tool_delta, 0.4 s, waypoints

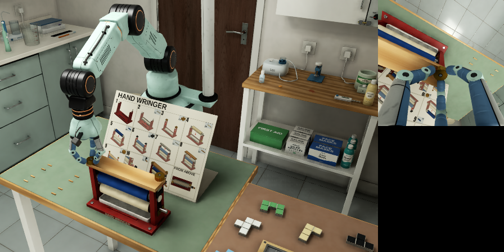R -298 636 906, 1 100 0, -86 1 52, 26, tips 0 -21 146, 17 10 146, -19 11 147. Base. Camera 816, 1 50 87, 100 -1 0

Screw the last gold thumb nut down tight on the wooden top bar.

R500499501500500502482t500515493i481489488m521487487 B500500500
